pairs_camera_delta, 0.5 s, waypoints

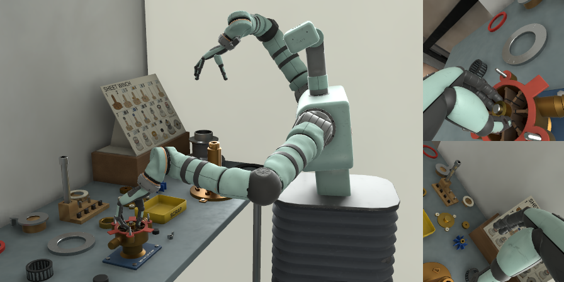R -1 -218 1681, 1 97 26, -98 -4 20, 81, tips 13 -10 103, 18 89 104, 3 90 105. L -223 228 1358, 1 97 26, 97 -7 22, 19, tips 13 -22 105, 17 -55 106, 3 -52 106. Base. Camera 667, -1 -97 -26

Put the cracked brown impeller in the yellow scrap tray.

R: rotation rx=+0.0 ry=+0.0 rz=+0.1 | L: position x=+0 y=-7 z=-1 grip=-17 thumb thumb_x=+1 thumb_y=-11 thumb_z=-3 index index_x=+0 index_y=+8 index_z=-3 middle middle_x=+0 middle_y=+3 middle_z=-2 | base forward=+0 left=+0 turn_left=+0.0
